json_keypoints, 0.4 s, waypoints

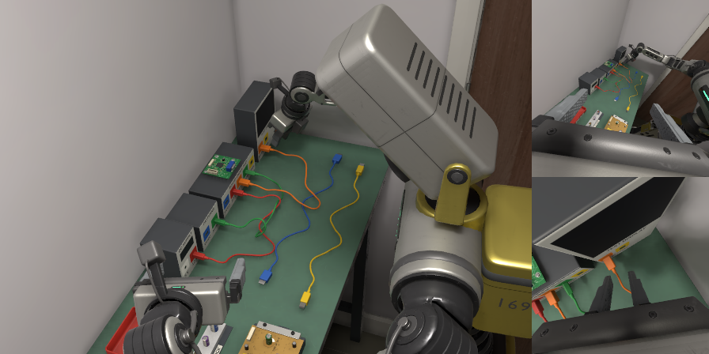R 450 -533 81, 36 -18 -91, -43 -90 1, 28. L 379 185 400, 15 -89 -43, -98 -20 8, 110. Base. Camera 102 704 1071, 23 -72 -66, -97 -26 -6
{"right": {"points": [406.7, -511.4, 190.6, 460.4, -511.5, 80.6, 439.6, -554.9, 81.0]}, "left": {"points": [361.3, 292.6, 450.9, 315.3, 172.7, 404.8, 442.3, 198.2, 394.7]}, "base": [0.0, 0.0, 0.000]}

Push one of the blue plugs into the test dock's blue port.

{"right": {"points": [374.7, -502.5, 191.5, 423.5, -524.8, 81.3, 385.3, -556.7, 82.1]}, "left": {"points": [361.3, 292.5, 450.9, 315.3, 172.6, 404.8, 442.4, 198.2, 394.7]}, "base": [0.1, 0.0, 0.000]}
